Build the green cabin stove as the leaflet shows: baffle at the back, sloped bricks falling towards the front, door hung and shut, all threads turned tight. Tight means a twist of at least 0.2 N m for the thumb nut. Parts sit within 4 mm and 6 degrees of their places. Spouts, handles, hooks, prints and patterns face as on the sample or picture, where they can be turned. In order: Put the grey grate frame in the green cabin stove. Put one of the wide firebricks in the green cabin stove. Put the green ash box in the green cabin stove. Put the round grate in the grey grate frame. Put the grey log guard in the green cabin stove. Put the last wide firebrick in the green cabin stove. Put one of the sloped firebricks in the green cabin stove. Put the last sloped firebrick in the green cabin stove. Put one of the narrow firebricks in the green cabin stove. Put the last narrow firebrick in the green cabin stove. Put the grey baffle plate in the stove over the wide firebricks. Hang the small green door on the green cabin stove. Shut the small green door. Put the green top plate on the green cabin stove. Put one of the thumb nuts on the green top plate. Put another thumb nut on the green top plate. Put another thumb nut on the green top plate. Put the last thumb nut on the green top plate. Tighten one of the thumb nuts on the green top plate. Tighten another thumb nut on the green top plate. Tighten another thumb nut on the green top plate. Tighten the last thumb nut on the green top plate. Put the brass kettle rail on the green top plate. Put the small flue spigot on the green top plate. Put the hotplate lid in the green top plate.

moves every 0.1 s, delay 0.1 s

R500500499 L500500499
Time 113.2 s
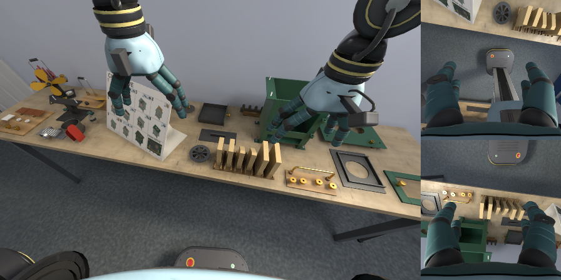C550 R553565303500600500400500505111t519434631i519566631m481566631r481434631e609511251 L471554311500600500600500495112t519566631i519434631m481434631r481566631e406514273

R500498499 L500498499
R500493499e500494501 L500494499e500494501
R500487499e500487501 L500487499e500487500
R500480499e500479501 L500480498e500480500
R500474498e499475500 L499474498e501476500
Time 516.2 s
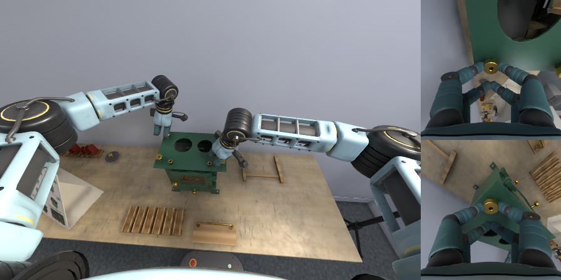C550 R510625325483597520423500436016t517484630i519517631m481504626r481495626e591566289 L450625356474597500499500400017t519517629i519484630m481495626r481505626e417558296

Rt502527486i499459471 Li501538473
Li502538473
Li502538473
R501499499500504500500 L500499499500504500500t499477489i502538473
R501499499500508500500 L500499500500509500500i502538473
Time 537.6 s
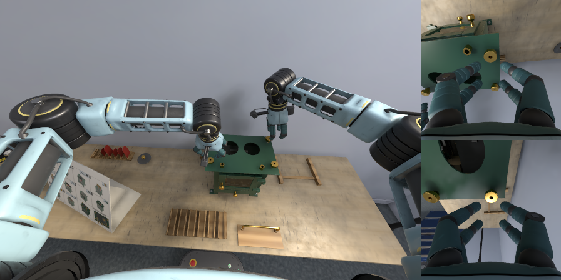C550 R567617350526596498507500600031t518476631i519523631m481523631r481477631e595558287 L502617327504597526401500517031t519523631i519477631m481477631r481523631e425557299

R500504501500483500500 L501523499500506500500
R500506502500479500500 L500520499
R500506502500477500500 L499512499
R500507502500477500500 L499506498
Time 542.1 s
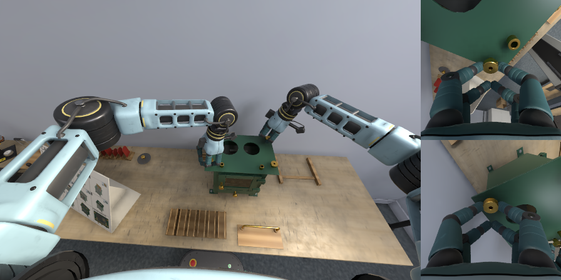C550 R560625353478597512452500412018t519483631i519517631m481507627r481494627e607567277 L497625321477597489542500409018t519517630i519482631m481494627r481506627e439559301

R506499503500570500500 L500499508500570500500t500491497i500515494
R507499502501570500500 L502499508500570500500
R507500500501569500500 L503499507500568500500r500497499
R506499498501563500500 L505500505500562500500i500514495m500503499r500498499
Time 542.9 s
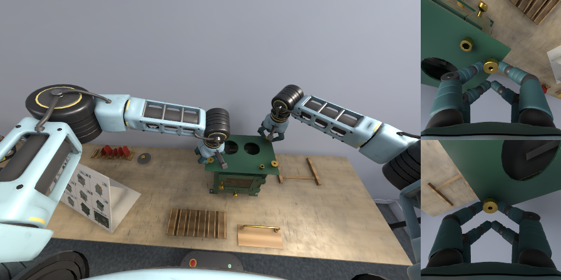C550 R566625355513596523413500549018t519482631i519516631m481507627r481494627e604567281 L500625327489597524409500459018t519517631i519483631m481493628r481507628e432553301

Ri501485494 Lt499493498i500512496m500501500r500499500
hold
Li500511496m500500499r500501500
Lm500500499
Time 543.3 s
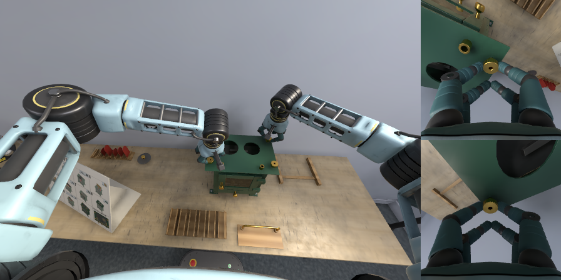C550 R566625355514596522416500554018t519482631i519517631m481507627r481494627e604567281 L500625327491597524406500465019t519517631i519483631m481493628r481507628e432553301

Lt500494498i500510497m500499500
L498500500i500511496
R499500499 Lt500492497i500513495m500502499r500498499
Li500514495m500503499r500497499
Lt500492497m500504499
Lt500491497i500515494r500496498
Lm500503498
hold
Rt500505499i500492498m500499500r500501500 L499500499500499500500t500496499i500508498m500501500r500499500
R499500499500499500500t500499500i500499500m500499500r500499500 L498499499500498500500t499500500i500499500m500500501r500501500
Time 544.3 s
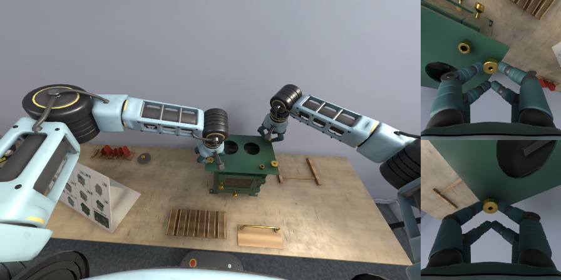C550 R566625355514597522416500554018t519482631i519517631m481507627r481494627e603567281 L500625327491597524407500464018t519517631i519482631m481494627r481507627e432553301

R498500499500493500500t500498500i500502500m500502500r500498500 L498499499500493500500t500502500i500498500m500498501r500503501
R497499500500485500500t500496500i500504500m500504500r500496500 L497499499500485500500t500504500i500496500m500496500r500504500
R496498501500473500500t500494499i500506499m500510501r500490501 L496498498501473500500t500507500i500495500m500489501r500510502
R495497501500460500500t500495500i500505500m500511503r500488503 L495497496501461500500t500505500i500495500m500488502r500511502
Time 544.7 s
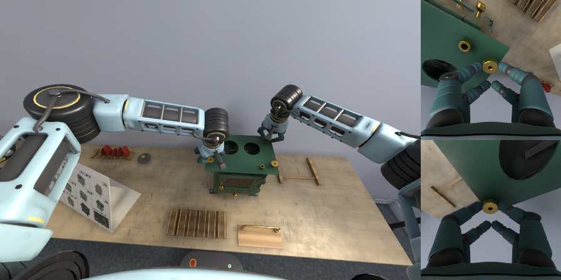C550 R566625355513597522413500550022t519480631i519518631m481508628r481493627e604567280 L500625327490597523409500460022t518518631i519480631m481492628r481509628e432553301

R494497500500449500500t500498500i500503500m500510503r500488503 L495497494500450500500t500502500i500498499m500489502r500511502
R493497499501441500500t500501500m500508502 L495497493500441500500i500500499m500492502r500508502
R491497498501435500500m500505501r500495501 L495498492500435500500i500501500
R491497497501433500500t500501500r500497501e503497498 L496499491500432500500
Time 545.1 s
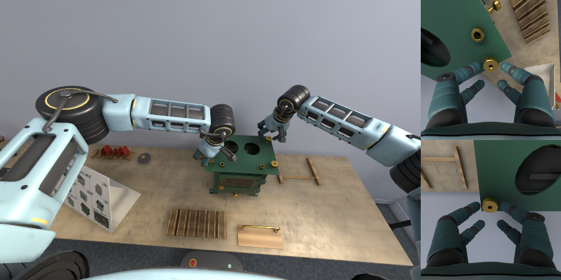C550 R564624355501597525400500504031t519475631i519523631m481519630r481481630e607567278 L498624326480597516437500422032t518524631i519476631m481481630r481519630e436554301

R491498495500432500500 L498499490500432500500
R493498494500431500500 L499499490500432500500
R493499492500431500500r500499500 L501500490500432500500
R495499491501431500500 L503500491500432500500m500499500r500501500
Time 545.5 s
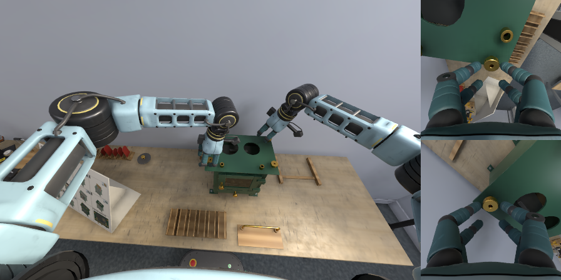C550 R560624354481597516435500424030t519477631i519523631m481523631r481477631e608566277 L497624322475597494523500403031t518523631i519476631m481477631r481523631e439557301

R496499490501431500500m500501500 L505500492500432500500
R499499490501431500500 L505499494500431500500
R500499490500431500500 L506499495500431500500
R502499490500432500500 L507500497500432500500
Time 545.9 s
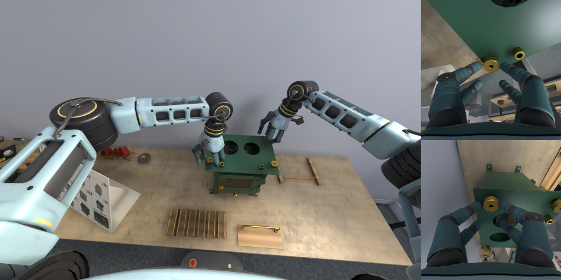C550 R559624351474597497511500401030t519477631i519523631m481523631r481477631e603567281 L499624319487597478587500450030t518523631i519476631m481477631r481523631e436560301

R503499491500432500500 L507500498500432500500
R505499492501432500500 L507499500500432500500
R507499494501431499500 L507499501500431500500
R508499495501431499500 L507499503500431500500e479497495
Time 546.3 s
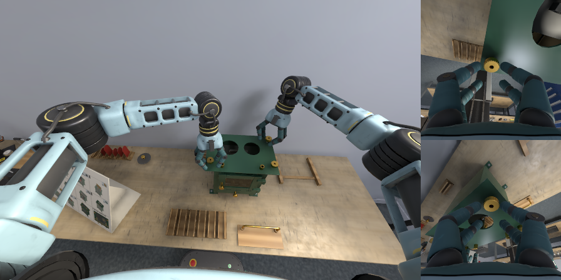C550 R561624348482597481573500432030t519477631i519523631m481524631r481477631e596566286 L502624319505597475598500519030t518523631i519477631m481476631r481524631e429562300

R508499497500431499500 L506499505500431499500
R508499499500432500500 L504499506500432499500
R508499501500432499500 L503499507500432499500
R507499502500432499500 L501499507499432499500
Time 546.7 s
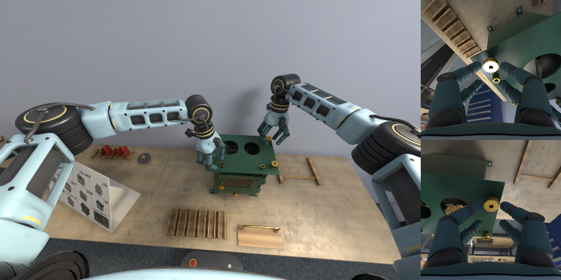C550 R564624347504597475598500518030t519477631i519523631m481524631r481477631e591564289 L505624321523597489544500590030t518523631i519477631m481476631r481524631e422561298

R507499503500431499500 L500500507500431499500
R506500505500431500500 L498500507500431499500
R504500506500432500500 L496500507500431500500
R502501507500432500500 L495501506500432500500
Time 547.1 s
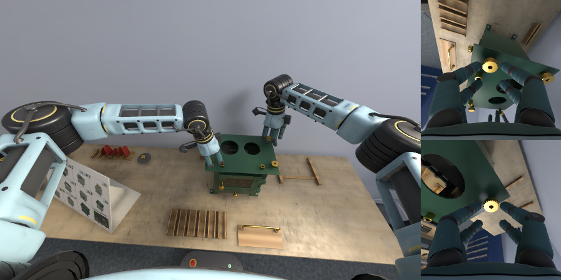C550 R567623348522597487554499584030t519477631i519523631m481524631r481477631e592562289 L505624324524597510465500594030t518523631i519477631m481476631r481524631e420559297

R500502507500435499500 L494502504500435499500e512498504
R499502506500442499500 L494502502500442499500e513500504
R498501504500456500500 L494501500500456499500e513498504
R498500501500475500500e505498497 L496501499500474500500e509501503
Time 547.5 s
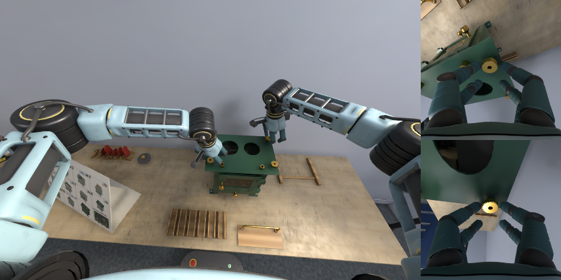C550 R568625351526597504488499599030t519477631i519523631m481524631r481477631e597560286 L503625327513597522413500550030t518523631i519477631m481476631r481524631e423559298

hold
L499499499
hold
hold
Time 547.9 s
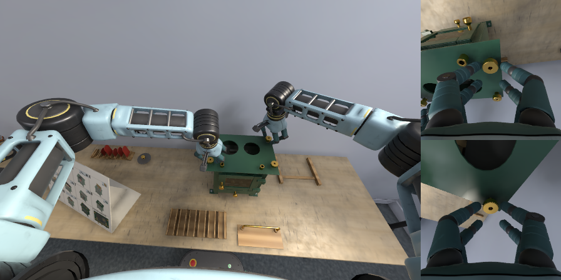C550 R567625353524596511459500591030t519477631i519523631m481524631r481477631e599559285 L502625327505597525402500521030t518523631i519477631m481476631r481524631e425559299

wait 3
R500499499 L500499499
hold
hold
Rt500505500i500495500m500496500r500505500 Lt500496500i500505500m500504500r500495500
R500499498500502500500 L500500498500502500500
R500499497500507500500t500505500i500495500 L500500498500507500500t500496500i500505500m500504500
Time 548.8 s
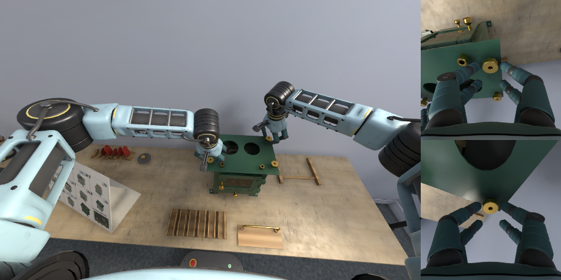C550 R567625353524597511459500591030t519477631i519523631m481524631r481477631e599559285 L502625327505597525402500521030t518523631i519477631m481476631r481524631e425559299

R500499497500514500500t500504500i500495500m500496500r500504500 L501500498500514500500t500496500i500505500m500504500r500495500
R500499496500526500500i500499500m500496500r500504500 L502499498500526500500t500496500i500501500m500504500
R500499494500538500500t500499500m500496500 L504499497500538500500t500496499i500509497m500507498r500493498
R500500492500552500500t500510496i500484494m500487495r500514495 L505499496500552500500t500485494i500525489m500522490r500478490
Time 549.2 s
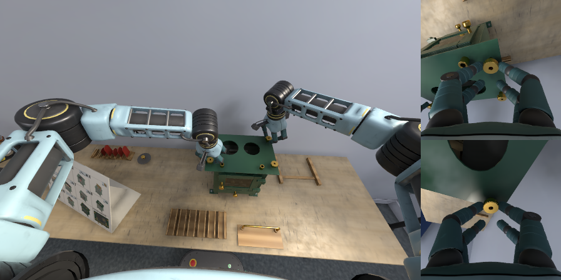C550 R568624352525597507473500596021t519482631i519519631m481518631r481483631e598560286 L503625327509597524407500536021t518518631i519481632m481482631r481517631e424559299

R499500491500561500500t500520491i500470485m500475487r500526486 L505500494500561500500t500477488i500536479m500532481r500468481
R497499491500567500500t500522490i500467482m500473485r500528484 L504499493500567499500t500480491i500531483m500523487r500477487
R496499491500569500500t500519491i500471485m500484491r500516490 L503499491501569499500t500482492i500530485m500515492r500485492e497501499
R494499492500569500500t500518493i500473487m500487494r500513494 L501499490501570499500t500484494i500527487m500512494r500488494
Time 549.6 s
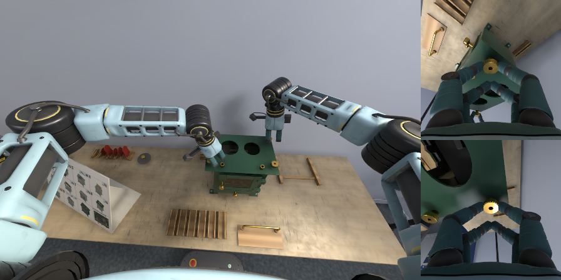C550 R568625349524597490540500592017t519483630i519517631m481506626r481495626e593561288 L505625325522597512449500586017t519516630i519483631m481494626r481505626e420560297

R493499493500569500500t500517493i500474488m500489494r500511494 L500499490501570500500t500485494i500526488m500511495r500489495
R492499494500570500500t500516494i500475489m500490495r500510495 L498499490500570500500t500486495i500524490m500510496r500490496
R491499496500570500500t500515494i500476489m500491495r500509495 L496499490500570500500t500487495i500523490m500508496r500492496
R491499497500570500500t500515495i500477490m500491496r500509496 L494499491500570500500i500521492m500507497r500493497
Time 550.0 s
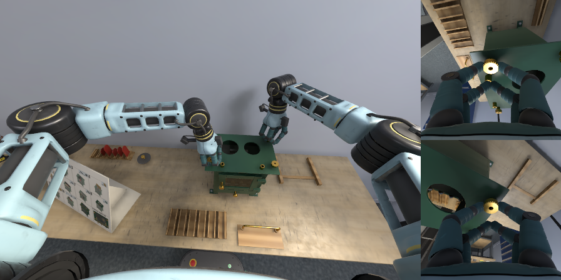C550 R565624347508597476594500533018t519483630i519517631m481506626r481495627e590563289 L506624321524597492529500596017t519516630i519483631m481494627r481505627e421560297

R491499499500569500500t500514495m500492496r500508496 L493499492500571500500t500488496i500519492m500506497r500494497
R491499501500569500500i500478491m500492497 L492499493500571500500t500489496i500518493m500505498r500496498
R491499503500570501500t500513495i500479491m500493497r500507496 L491499495500570500500t500490497i500517494m500504499
R493499504500570501500i500480492m500494497r500506497 L490499497500570499500i500516494m500503499r500497499
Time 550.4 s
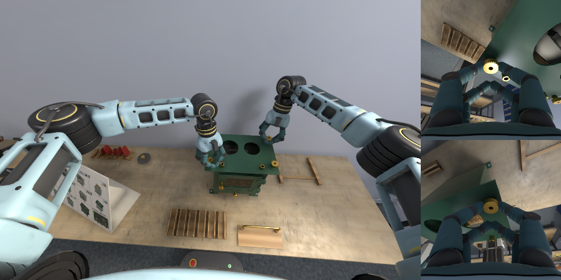C550 R562624347490597477592500462018t519483631i519517631m481507627r481495627e594566287 L504624319513597478586501552018t519517631i519483631m481494627r481506627e428561299

R494499505500570501500t500512496i500481493m500495498r500505498 L490500499500570500500t500491497i500515494m500503499r500498499
R495499506500570500500 L490500501500570500500i500515495m500502499
R497499506500570501500i500482493m500496498r500504498 L491499502500570500500t500492497i500514495m500501499r500499499
R499499507500570501500t500511496e515497487 L492500504500569500500i500513496m500501500e513490503
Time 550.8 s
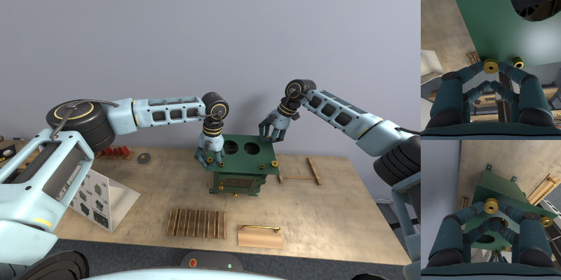C550 R559624350476597494524500403018t519483631i519518631m481507627r481494627e602567281 L500624319490597476592500461018t519517631i519483631m481493628r481506628e435561301

R500499507500570501500i500483494m500497499r500503499 L493500505500569500500t500492498r500499500
R502499506500570501500i500484494 L494500507500570500500i500514495
R503499505500570501500t500511497 L496500508500570500500
R505499504500570501500t500510497m500497499 L498500508500570500500
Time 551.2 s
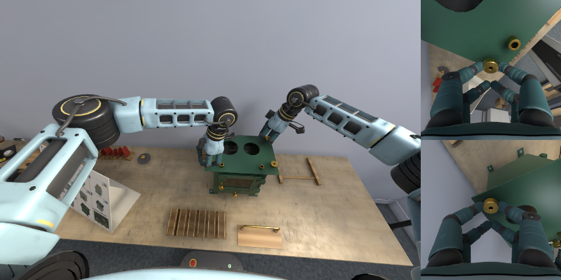C550 R560625353478597513453501412018t519483631i519518631m481507627r481494627e607567277 L497625321477597489544500410019t519517631i519482632m481493628r481507628e439558301

R506499503500570501500i500485495m500498499r500502499 L499500508500570500500t499493498i501512496m500499500r500500499
R507499501500570500500i500486495 L501500507500570500500t499494498i501510496m500498500r500502500
R507500500500569500500t500510497i500487496m500499500r500501500 L503500506500568500500i501509497m500497501
R506500498500563500500t500509497 L504500505500562500500t500495498i501509497r500502501
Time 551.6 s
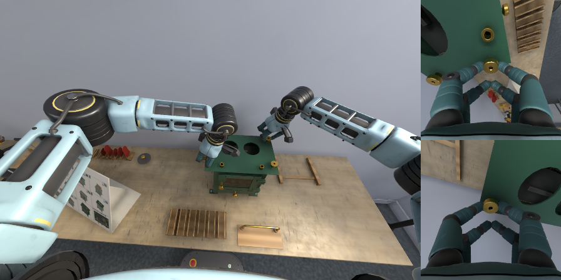C550 R563625355496597526401500485019t519483631i519518631m481507627r481494628e607567277 L498625325478597512453500412019t519517631i519483631m481492628r481507628e436555301

R505500497500554500500t500508497i500488496m500501500r500500499 L504500503500553500500t500493498i501511496m500501500r500499500
R503500497500536500500r500499500 L503500501500535500500t500492497i501513495m500503498r500497499
Rt500507498i500489496m500501500 L501500500501518500500t500491497i501515495m500505498r500496498
Rt500508498i500488496m500499500 Li501515495
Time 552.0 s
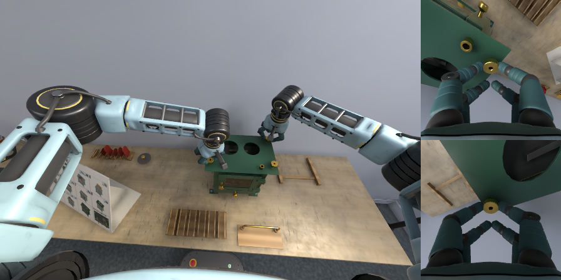C550 R566625355512597523413500549019t519483631i519518631m481508628r481493628e604568280 L500625327489597523409500458019t519517631i519482631m481491628r481508628e432553301

Rt500510497i500486495m500497499r500503499 Li501514495m500502499
Ri500485495 Li501514495
Ri500486495m500498499r500502499
Rt500509497i500487495m500499499
Ri500488496m500501500r500500499
Rt500508497r500499500 L498500500
hold
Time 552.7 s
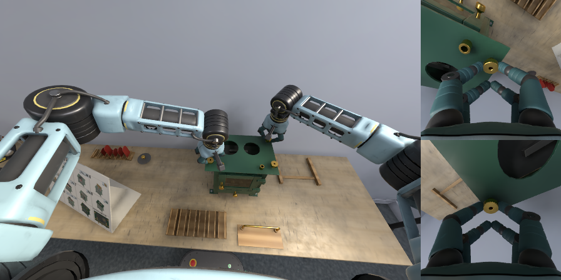C550 R566625354513597522415500553019t518483631i519518631m481509628r481493627e604568281 L500625327491597524407500463018t519517631i519482631m481493627r481507627e432553301

Rt500509497i500487495m500498500r500501500
Rt500510497i500484494m500497499r500503499
Rt500511496m500496498r500504498
hold
Rt500510497m500498499r500502499
Rt500505499i500492498m500499500r500501500 Lt500496499i500508498m500501500r500499500
R498499499500499500500t500499500i500499500m500500501r500500501 L498500499500498500500t500499500i500499500m500501500r500501500
R498499499500493500500t500498500i500502500m500502500r500498500 L498500499500493500500t500502500i500498500m500498500r500502500
R497499500500485499500t500496500i500504500m500504500r500496500 L497500499500485500500t500504500i500496500m500496500r500504500
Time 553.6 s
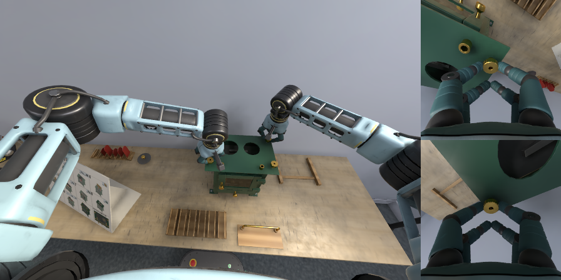C550 R566625355513597522415500553020t518482631i519518632m481508628r481493627e604568281 L500625327491597524407500463020t519517631i519482632m481492628r481507627e431553301

R496498501500473499500t500494500i500506499m500509501r500489501e506494496 L496499498500473500500t500507500i500495499m500490501r500510501
R494497501501461500500m500511503r500488503 L495498496500461500500t500505500m500488502r500512502
R494496500500449500500t500498500i500502500m500510503r500489503 L495497494500449500500i500498500m500489503r500511503
R492497499500440500500m500508502r500492502 L495496493500440500500r500508502
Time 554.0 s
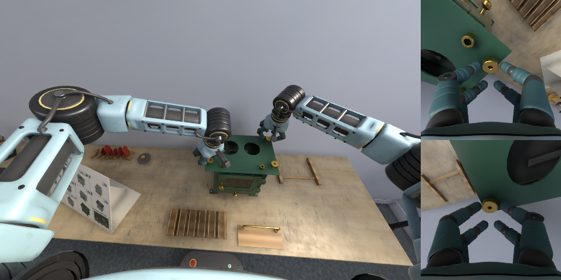C550 R565624355508597525404500528031t518476631i519523631m481515629r481485629e606566279 L499625326484597520421500439030t519523631i519477631m481485628r481515628e434554301

R492497498500435500500 L496497492500435500500m500495502r500505502
R491498497500433500500r500497501 L496499491500433500500
R492499495501432500500 L498499490500432500500
R492499493501431500500 L499500490500432500500
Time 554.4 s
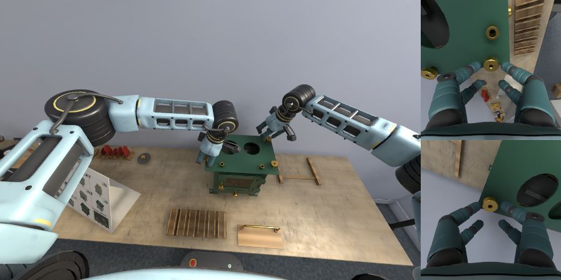C550 R562624355489597523410500456031t518476631i519524631m481522631r481478631e608566277 L497624324475597504483500401032t519524631i519476631m481478631r481522631e438556302

R493499492501431500500m500501500r500499500 L501499490500432500500
R495499491500431500500 L503500491500432500500e495507499
R497499490500431500500 L505500492500432500500e492504499
R498499490500431500500 L505500494500432500500e489504499
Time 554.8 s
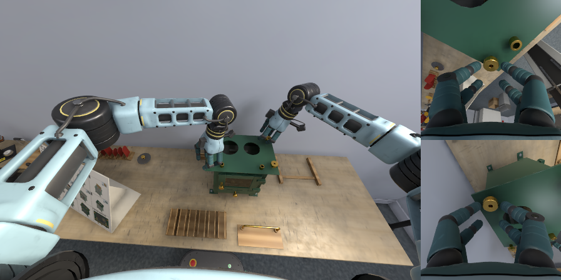C550 R559624352476597507471500404031t518476631i519524631m481523631r481477631e606567279 L498624320480597484560500420032t519524631i519476631m481477631r481523631e438559301

R500499490501431500500 L506499495500432500500
R502499490500431500500 L507499497500431500500
R504499491500432500500 L507499498500431500500
R505499492500432500500 L507500500500431500500
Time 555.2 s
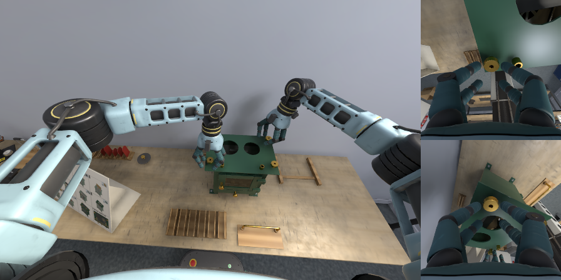C550 R560624349477597489542500409031t518476631i519524631m481523631r481477631e599566284 L500624318495597475598500479032t519524631i519476631m481477631r481523631e433561300

R506499494501432500500 L507499502500432500500
R507499495501431499500 L507499504500432499500
R508499497500431499500 L506499505500432499500
R508499499500431499500 L504499505500431499500
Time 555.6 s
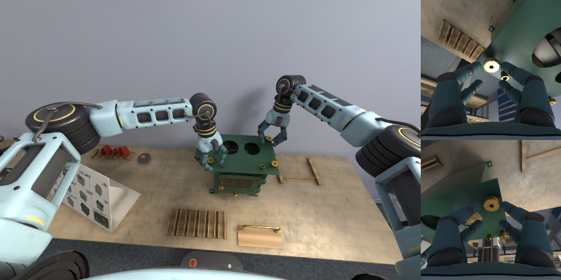C550 R562624347491597476595501468031t518476631i519524631m481523631r481476631e593565288 L504624319514597479582500557032t519524631i519476631m481477631r481523631e425561299

R508499501500432500500 L502499506499431499500
R508499503500432500500 L501499507500432499500
R507499504500432500500 L500500508500432499500
R506500505500432499500 L499500507500432500500e502494501
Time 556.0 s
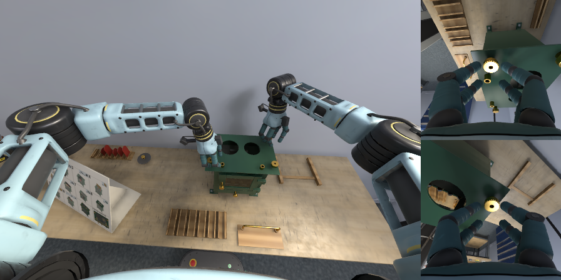C550 R566623347514597479583500556031t518476631i519524631m481523631r481476631e591563289 L506624323526597499504500600032t519524631i519476631m481477631r481523631e420560297

R504500506500431499500 L496501507500431499500e505494502
R502501507500431500500 L495501505500431499500e511494504
R500502506500435500500 L494501504500435499500
R499502505500442500500 L493502502500441500500
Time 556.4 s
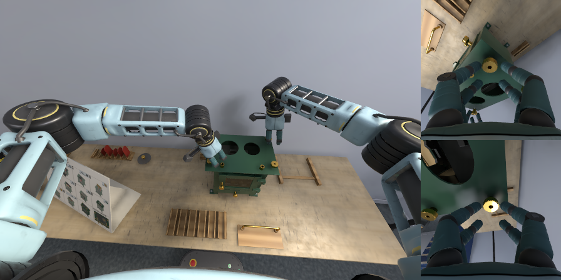C550 R568624350526597496515500599031t518476631i519524631m481523631r481476631e595561288 L504624326518597518430500571032t519524631i519476632m481477631r481523631e421558298

R498501504500457500500 L494501501500456500500
R498500502500475500500 L496501500500474500500
L498500499
hold
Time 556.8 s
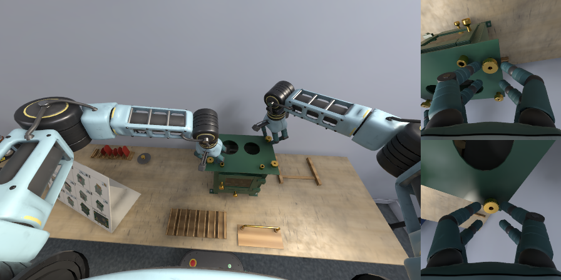C550 R567624352524597510460500592031t518476631i519524631m481523631r481476631e599560285 L502625327506597525403500523032t519524631i519476631m481477631r481523631e425558299

hold
hold
hold
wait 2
L500499499
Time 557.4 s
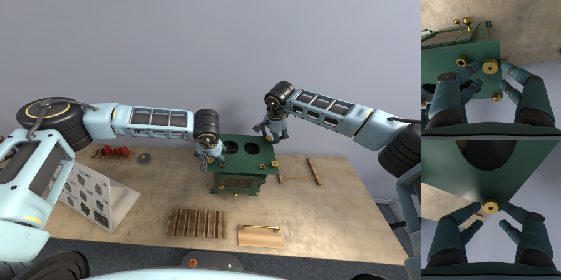C550 R567624353523597511458500591031t518476631i519524631m481523631r481476631e599560285 L502625327505597525402500520032t519524631i519476631m481477631r481523631e425558299

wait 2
Rt500505500i500494500m500496500r500505500 L500499498500501500500t500495500i500506500m500505500r500495500
R500500498500502500500 L500499498500502500500
R500500498500507500500t500505500i500494500m500496500r500505500 L500499498500507500500i500506500m500505500r500495500
R500499497500514500500t500505500i500495500m500496500r500505500 L501499499500514500500t500495500i500505500m500505500r500495500
R500499496500526500500i500499499m500496500 L502500498500526500500t500496499i500509497m500508498r500493498
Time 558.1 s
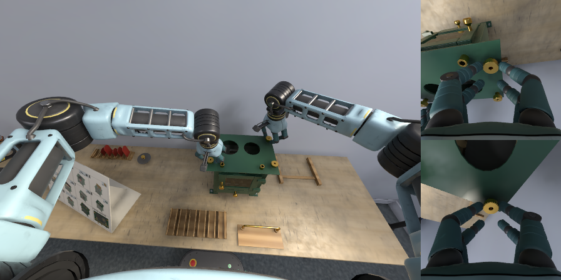C550 R567625352524597510461500592022t518481631i519519632m481520631r481481631e599560285 L502624327506597525403500523023t519519631i519481632m481481631r481519631e425558299

R500499494500538500500t500505498i500491497m500494498r500507498 L503500497500538500500t500486494i500523489m500521490r500479490
R500499492500552500500t500514494i500477490m500481492r500519492 L504500495500552500500t500479489i500534480m500530482r500470482
R499499491500561500500t500519491i500469484m500475487r500526486 L505499494500561500500t500483492i500529485m500521488r500479488e488500496
R497499490500567500500t500516493i500473487m500482491r500518490 L504499492500567499500t500483493i500528486m500514493r500486493e491499497
